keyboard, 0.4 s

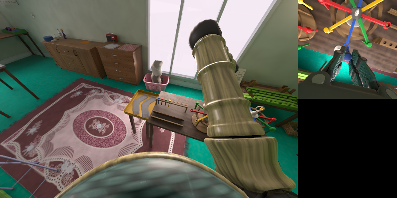R 585 597 655, 0 100 0, -95 0 33, 20. Base. Head -8 46. Camera 870, 0 72 69, 100 0 0

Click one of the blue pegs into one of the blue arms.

> d4 f16 s1 e1 x20
